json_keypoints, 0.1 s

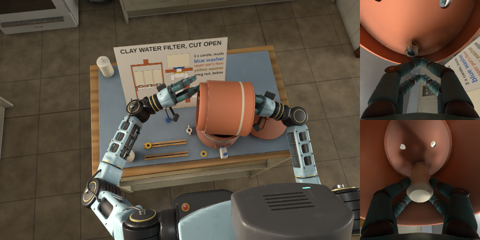R 462 -76 1097, 36 91 21, -59 5 80, 34, tips 19 -25 131, 19 25 130, -19 24 130, -19 -24 130. L 519 58 1111, 25 -93 27, 58 -8 -81, 0, tips 18 7 131, 19 -5 130, -19 -6 130, -19 8 130. Base. Camera 116 150 1941, 32 -3 -95, -11 -99 0
{"right": {"points": [418.4, -185.2, 1071.5, 477.7, -77.6, 1075.6, 445.9, -75.1, 1118.7], "thumb": [18.9, -24.9, 130.6], "index": [18.6, 24.9, 130.0], "middle": [-18.6, 24.1, 130.2], "ring": [-18.6, -24.1, 130.4]}, "left": {"points": [488.9, 169.1, 1078.2, 524.6, 56.8, 1103.0, 512.9, 58.5, 1119.2], "thumb": [18.4, 6.6, 130.9], "index": [18.6, -5.5, 130.3], "middle": [-18.6, -5.6, 130.4], "ring": [-18.6, 7.5, 130.1]}, "base": [0.0, 0.0, 0.000]}

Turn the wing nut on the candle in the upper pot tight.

{"right": {"points": [417.9, -185.0, 1071.9, 473.0, -77.0, 1081.7, 450.0, -75.1, 1113.0], "thumb": [17.9, -8.8, 125.5], "index": [22.6, -0.2, 120.0], "middle": [-14.6, 0.0, 121.2], "ring": [-14.6, 1.0, 120.4]}, "left": {"points": [468.3, 171.9, 1103.4, 504.2, 59.6, 1128.3, 492.5, 61.3, 1144.4], "thumb": [18.4, 3.3, 129.5], "index": [18.6, -2.7, 129.2], "middle": [-18.6, -2.6, 128.8], "ring": [-18.6, 4.7, 128.6]}}
